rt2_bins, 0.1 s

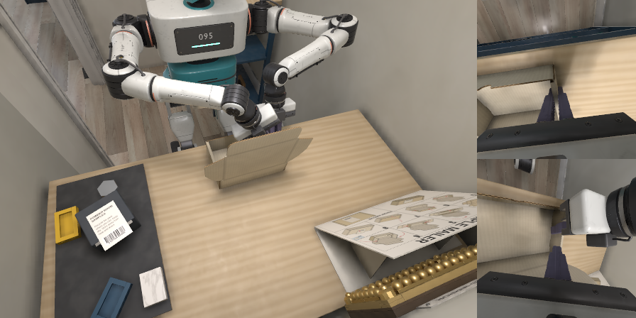R 528 122 98, 6 52 -85, 1 85 52, 0. L 488 156 31, 35 2 -94, -3 100 1, 9. Base. Camera 938 -168 751, -50 21 -84, 31 95 6

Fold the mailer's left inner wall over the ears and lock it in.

0 128 131 122 129 128 128 255 128 128 128 128 128 128 241 128 128 128
